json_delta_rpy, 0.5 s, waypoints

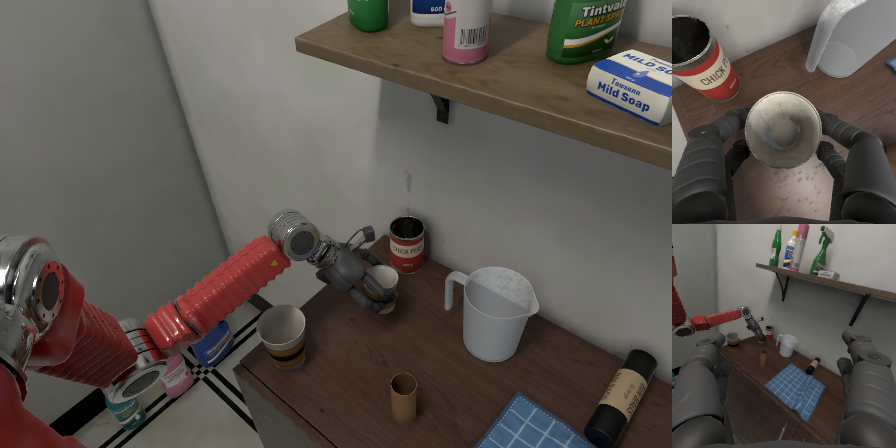R 372 -110 1304, 20 98 -7, 95 -18 26, 126, tips 18 -74 147, 18 74 147, -18 74 147, -18 -74 147. L 406 584 947, 61 10 -78, 21 -98 3, 51, tips 18 33 146, 18 -34 147, -18 -32 147, -18 32 147. Camera 359 -85 1721, -3 75 -66, 100 -4 -9

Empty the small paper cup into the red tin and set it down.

{"right": {"position": {"x": 0.5, "y": 0.1, "z": -0.1}}, "left": {"position": {"x": -8.5, "y": -12.1, "z": -31.8}, "rotation": {"roll": 1.5, "pitch": 0.0, "yaw": -0.6}, "grip": 0.29, "thumb": {"thumb_x": 0.0, "thumb_y": -4.5, "thumb_z": -0.6}, "index": {"index_x": 0.0, "index_y": 7.1, "index_z": -1.1}, "middle": {"middle_x": 0.0, "middle_y": 7.2, "middle_z": -1.5}, "ring": {"ring_x": 0.0, "ring_y": -5.9, "ring_z": -1.0}}}
